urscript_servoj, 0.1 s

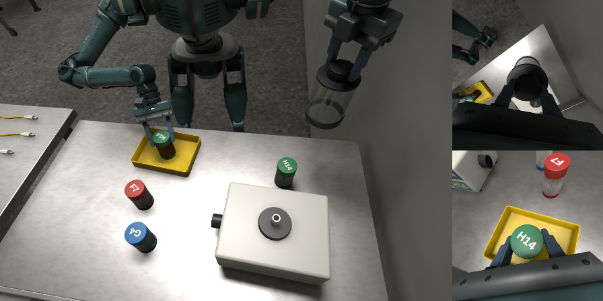R joints 48 42 -64 125 -150 81 56, 464 -113 82, 60 17 -78, 27 -96 0, 55. L joints 126 39 -110 56 -68 109 141, 532 347 382, -1 0 -100, 83 56 -1, 48. Torso joints 328. Base. Camera 964 123 711, -58 -4 -81, 1 100 -6
servoj([0.8324, 0.7375, -1.1177, 2.1875, -2.6188, 1.4102, 0.9779]) # right
rq_move(127) # right
servoj([2.2062, 0.6732, -1.9215, 0.9840, -1.1946, 1.9054, 2.4562]) # left
rq_move(143) # left
set_torso([0.328])
set_base([0.000, 0.000, 0.0000])

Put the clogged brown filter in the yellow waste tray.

servoj([0.8339, 0.7372, -1.1164, 2.1884, -2.6166, 1.4122, 0.9775]) # right
rq_move(35) # right
servoj([2.2070, 0.6730, -1.9212, 0.9837, -1.1944, 1.9063, 2.4563]) # left
rq_move(166) # left
